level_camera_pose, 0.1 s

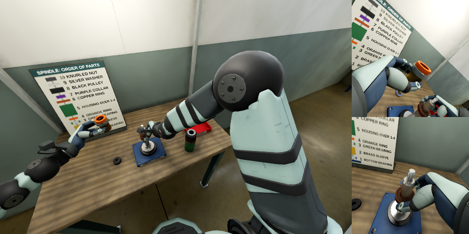R -148 463 362, -57 82 -6, -9 1 100, 31, tips 13 4 105, 13 58 105, 5 38 53, -8 35 48. L -291 348 319, 86 3 51, 51 0 -86, 31, tips 13 -15 105, 19 -59 105, 4 -58 105, -8 -36 47. Base. Camera 603, 0 69 73, 100 0 0
R463616341443582494491501600031t500500500i500500500m500500500r500500500 L427587330586503551551500414031t500500500i500500500m500500500r500500500 B500500500

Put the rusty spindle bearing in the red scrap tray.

R463604340444583494491501600016t501513500i502488497r500501499 L427587330586503551551500414016t502482496i499508498m500509497
